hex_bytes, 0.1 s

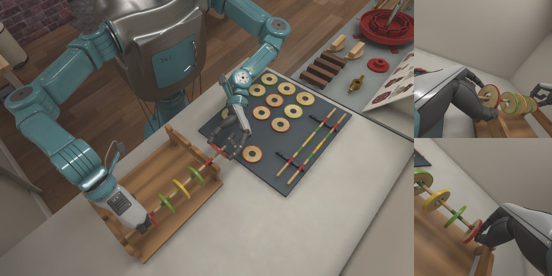R -198 613 176, 0 100 0, 71 0 -70, 0, tips 15 37 125, 16 56 125, 6 44 67. L 0 610 375, -67 29 -69, -72 0 70, 41, tips 16 -8 125, 15 -84 125, 6 -44 66. Base. Camera 742, -6 83 56, 100 7 0

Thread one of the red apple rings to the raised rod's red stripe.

7A77FC7D1800800800FFF80080080080080080080080080085F7FB884804795804BAB800800800800800800800800800800800800
